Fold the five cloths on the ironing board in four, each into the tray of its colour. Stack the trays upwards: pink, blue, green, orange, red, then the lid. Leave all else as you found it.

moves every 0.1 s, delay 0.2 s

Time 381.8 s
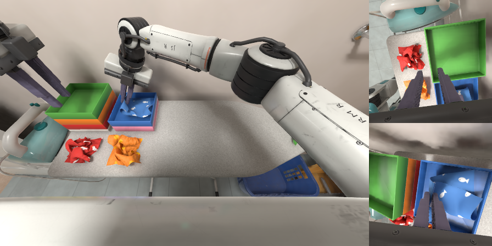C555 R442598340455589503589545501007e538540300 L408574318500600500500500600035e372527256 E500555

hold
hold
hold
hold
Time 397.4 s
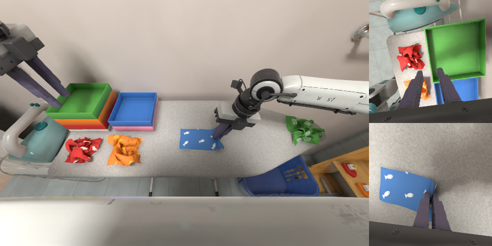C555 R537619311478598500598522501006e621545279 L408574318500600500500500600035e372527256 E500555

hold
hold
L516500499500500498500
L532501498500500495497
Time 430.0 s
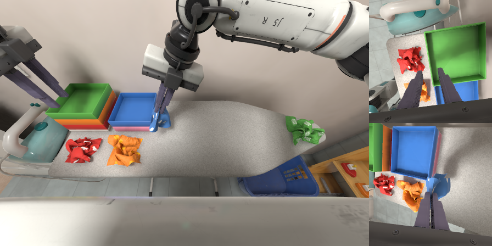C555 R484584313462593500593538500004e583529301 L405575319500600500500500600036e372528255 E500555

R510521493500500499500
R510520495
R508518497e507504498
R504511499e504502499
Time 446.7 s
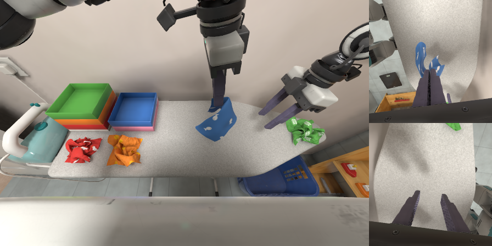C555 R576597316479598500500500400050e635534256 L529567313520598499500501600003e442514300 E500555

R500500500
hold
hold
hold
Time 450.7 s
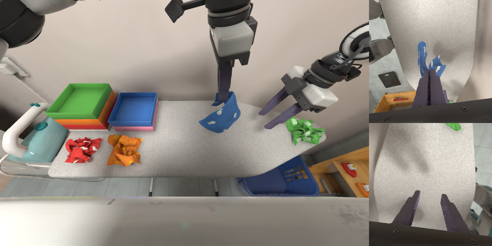C555 R576597316479598500500500400050e635534256 L530566314521598500500500600003e443514299 E500555

hold
L502508500
L505516500
L505520500
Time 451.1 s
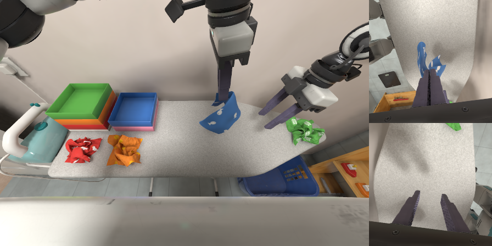C555 R576597316479598500500500400050e635534256 L530568314521598500500500600003e444514300 E500555

L503520500501500499500
L501520500
L498520500e496506502
L493519500
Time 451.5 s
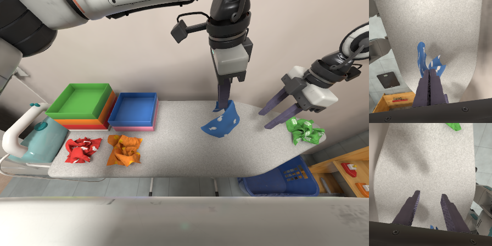C555 R576597316479598500500500400050e635534256 L532576314521598501500499600003e444518301 E500555

L487518500
L482518500
L481518500
L481519500
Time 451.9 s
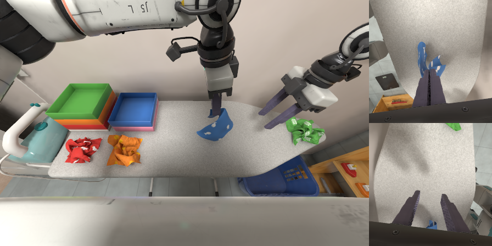C555 R576598316479598500500500400050e635534256 L527585314522598501499499600003e438522302 E500555

L482520501
L482520501
L482520500
L482519499
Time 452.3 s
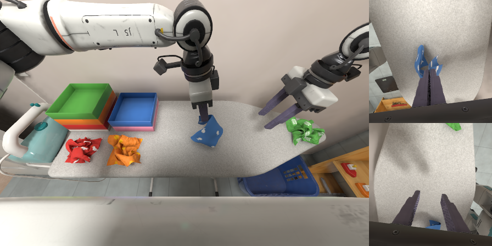C555 R576598316479598500500500400050e635534256 L518594314522598501499499600003e430526302 E500555

L482519500
L482520500
L482520500
L482520500
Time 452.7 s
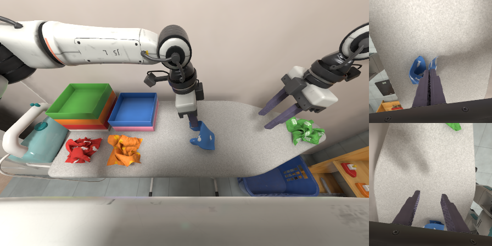C555 R576598316479598500500500400050e635534256 L511602314522598501499499600003e422531301 E500555

L483518500
L483517500
L482516500
L482514500
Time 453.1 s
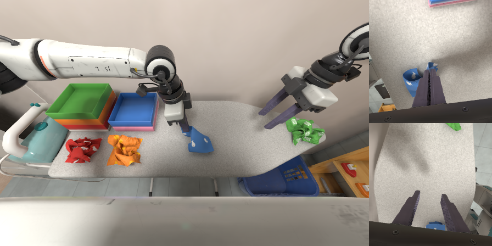C555 R576598316479598500500500400050e635534256 L502611314522598501500500600003e415535299 E500555

L481511500
L481509500
L481508501
L482507500e487501493
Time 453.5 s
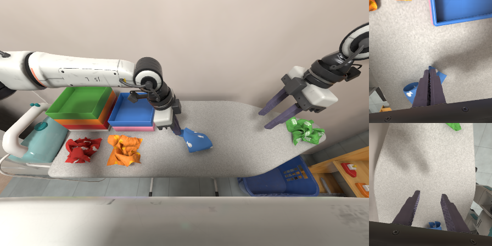C555 R576598316479598500500500400050e635534256 L494616314522598501499499600003e408538296 E500555

L484506500e488500493
L490504500e493498496
Le499499499
hold
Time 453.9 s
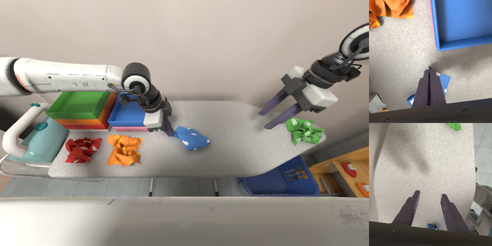C555 R576597316479598500500500400050e635535256 L488618314522598501499499600003e403538293 E500555

hold
L500499500
hold
R491501499
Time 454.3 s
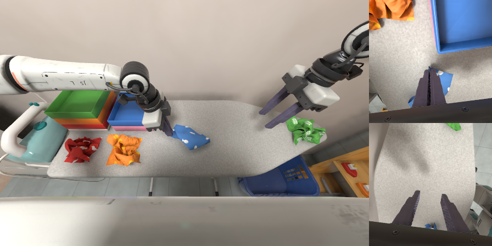C555 R576597316479598500500500400050e635534256 L488617314521598500499500600003e403537293 E500555

R475502497
R462503494
R456505492e488493523
R456508490
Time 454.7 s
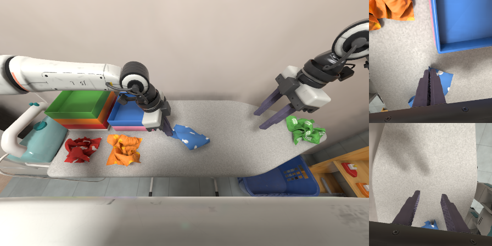C555 R564598315479598500500500400050e633534261 L488617314521598501499500600003e403537293 E500555

R458511489
R462516488
R467519488
R477517490499500501500
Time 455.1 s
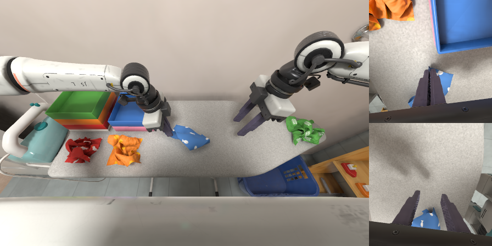C555 R548603310480598500500500400050e627533272 L488618314521598501499500600003e403537293 E500555

R490508495
hold
hold
hold
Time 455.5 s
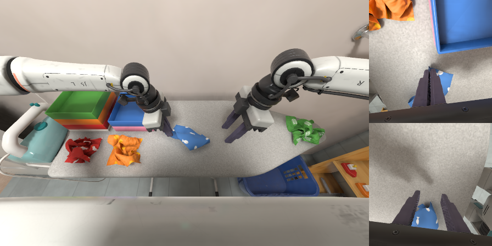C555 R542607308479598499500499400050e624535276 L488618314521598501499500600003e403537293 E500555

hold
R488501498500504498500
R476503497500509497500
R472506496500512496500
R475509497500513496500
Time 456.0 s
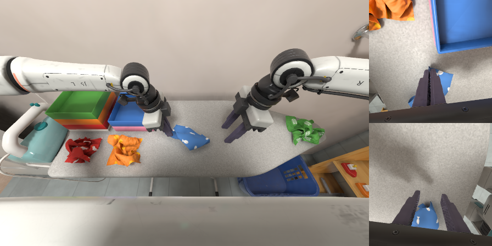C555 R537608307481598501494500400050e620534280 L488618314521598501499500600003e403537293 E500555

R480512498500510497500
R485516500500507498500e484501514
R490521500
R493523500
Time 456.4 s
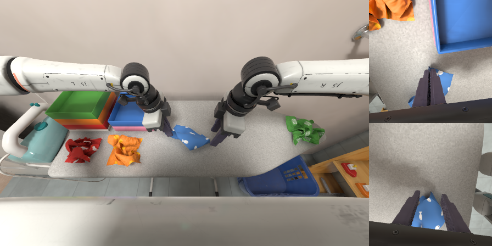C555 R529612306487599503480500402050e610534289 L488618314521598501499500600003e403537293 E500555

R496516499
R499505500
hold
hold
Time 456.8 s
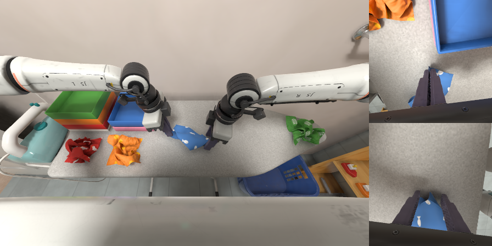C555 R527620306487599503478500402050e607537291 L488618314521598501499500600003e403537293 E500555

hold
hold
hold
R500499500
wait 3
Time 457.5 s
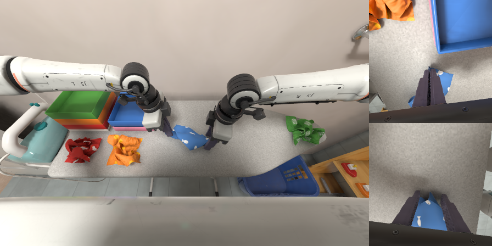C555 R527619306487599503478500402050e608537291 L488618314521598501499500600003e403537293 E500555

R500500500500500500482
hold
hold
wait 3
R500500500500500500490
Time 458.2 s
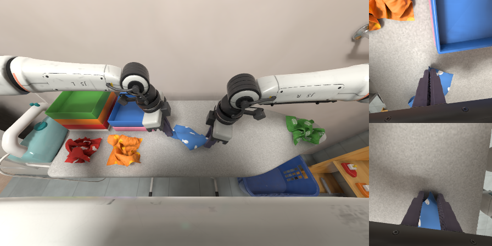C555 R527619306487599503478500402032e608537291 L488618314521598501499500600003e403537293 E500555

R500500500500500500490
R500500500500500500493
hold
hold
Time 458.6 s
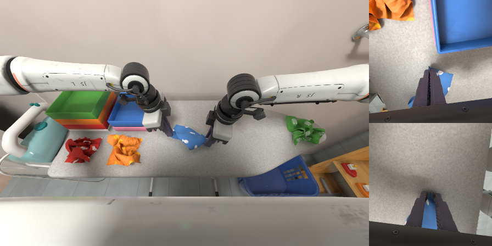C555 R527619306487599503478500402015e608537291 L488618314521598501499500600003e403537293 E500555

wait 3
R500500500500500500493
R500500500500500500493
R500500500500500500493
hold
R500500500500500500494
hold
hold
